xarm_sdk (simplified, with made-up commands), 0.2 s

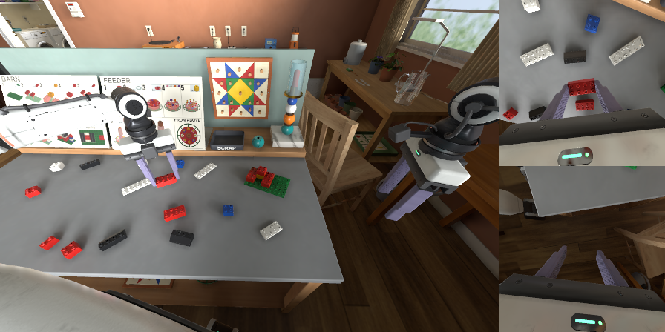R 498 -240 147, 0 0 -100, 100 -2 0, 73. L 439 411 84, -1 0 -100, 67 -74 -1, 62. Base. Head 17 44. Camera 149 24 514, 69 21 -69, 30 -95 0
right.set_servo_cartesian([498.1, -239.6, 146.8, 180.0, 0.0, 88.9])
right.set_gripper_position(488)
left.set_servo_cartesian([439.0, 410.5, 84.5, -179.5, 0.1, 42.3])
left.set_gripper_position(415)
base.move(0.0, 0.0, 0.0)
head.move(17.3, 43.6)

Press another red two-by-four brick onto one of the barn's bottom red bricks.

right.set_servo_cartesian([498.1, -239.6, 146.7, 180.0, 0.0, 88.9])
left.set_servo_cartesian([472.2, 357.0, 88.1, -180.2, 0.1, 50.8])
left.set_gripper_position(349)
head.move(17.2, 43.6)
